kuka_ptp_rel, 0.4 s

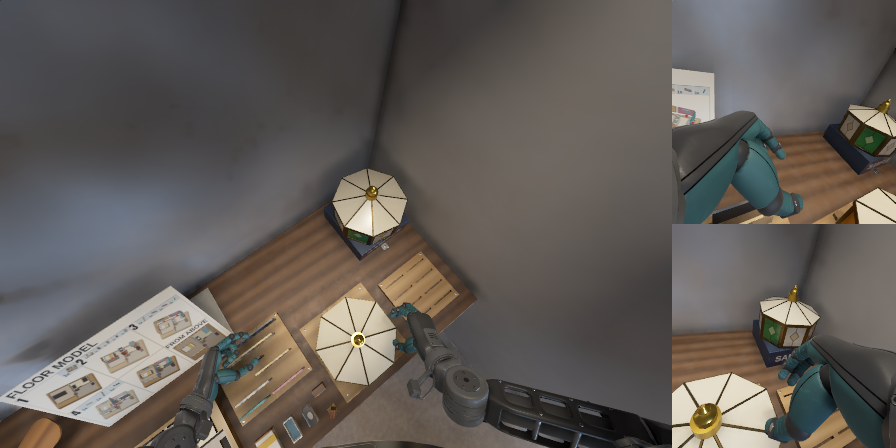R joints -30 62 -50 137 142 54 -70, 203 -160 997, 8 35 -93, 98 -19 2, 51, tips 15 14 124, 23 80 125, 6 80 125, -10 40 66. L joints -37 73 -48 124 98 42 2, 199 216 988, 27 -69 -67, -93 -36 0, 32, tips 15 -14 124, 15 -79 126, 6 -44 75, -10 -40 66. Torso joints 681. Base. Head -7 69. Camera 216 -7 1739, 36 -4 -93, -12 -99 0

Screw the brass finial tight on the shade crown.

R: PTP_REL {A1 -7.56, A2 13.35, A3 8.74, A4 -6.94, A5 -20.02, A6 -16.98, A7 38.41}
R: GRIP(51.3)
L: PTP_REL {A1 -0.01, A2 0.07, A3 0.01, A4 0.01, A5 0.00, A6 0.03, A7 0.04}
